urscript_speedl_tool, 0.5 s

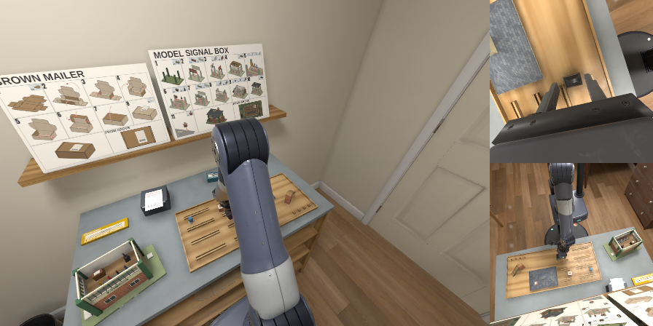R -3 696 478, 31 94 14, 40 0 -91, 52. Base. Camera 755, 0 62 79, 100 0 0

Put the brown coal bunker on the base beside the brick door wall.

speedl(in_tool([-0.011, 0.001, 0.030, 0.00, 0.00, 0.00]), a=5)
rq_move(135)
set_base([0.000, 0.000, 0.000])
